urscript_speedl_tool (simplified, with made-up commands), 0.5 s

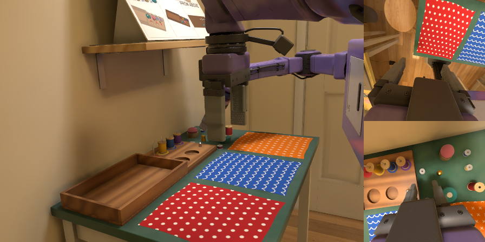R 74 289 1076, -44 87 25, 49 0 87, 41. L 73 141 514, 0 100 0, 49 0 87, 94. Base. Camera 373, -1 24 97, 100 5 0

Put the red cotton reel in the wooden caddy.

right: speedl(in_tool([-0.049, 0.168, -0.024, 0.00, 0.00, 0.00]), a=5)
right: rq_move(143)
left: speedl(in_tool([0.000, 0.000, 0.000, 0.00, 0.00, 0.00]), a=5)
left: rq_move(0)
set_base([0.000, 0.000, 0.000])
